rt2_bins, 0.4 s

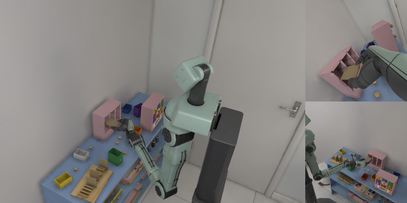R 579 -355 164, 94 -9 -33, -9 -100 3, 37, tips 20 18 149, 19 94 150, 8 55 75, -14 52 68. Base. Camera -113 918 1375, 27 -77 -57, -92 -38 8

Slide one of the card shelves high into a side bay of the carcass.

0 135 127 128 128 128 128 207 128 128 128 128 128 128 128 128 128 128 128 128 128 128 128
